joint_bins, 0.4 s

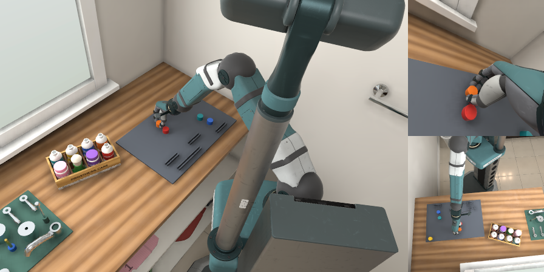R joints -41 53 95 -6 15, 521 437 27, -8 14 -99, 87 49 0, 20, tips 16 28 124, 24 64 125, 7 63 125. Torso joints 656. Base. Camera -402 282 1013, 67 -3 -75, 8 -99 11

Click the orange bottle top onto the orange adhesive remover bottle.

118 115 132 138 128 14 128 129 128 128 126 128 128 127 128 128 128 128 128
